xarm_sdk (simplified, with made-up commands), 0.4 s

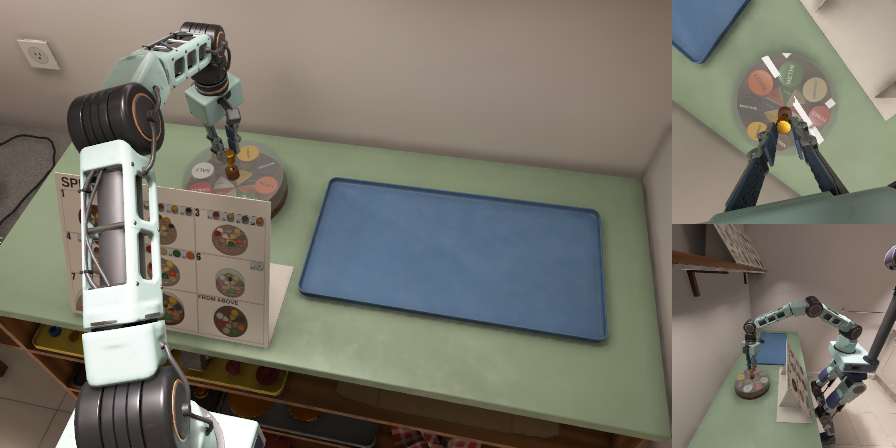R 677 157 149, 5 6 -100, -88 48 -1, 25. Base. Camera -153 -319 1043, 59 18 -79, 22 -97 -6
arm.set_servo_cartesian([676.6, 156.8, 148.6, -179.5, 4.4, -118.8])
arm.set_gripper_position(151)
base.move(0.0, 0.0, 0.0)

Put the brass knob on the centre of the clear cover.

arm.set_servo_cartesian([676.1, 159.1, 148.2, -179.5, 4.9, -118.6])
arm.set_gripper_position(0)
base.move(0.0, -0.3, 0.0)
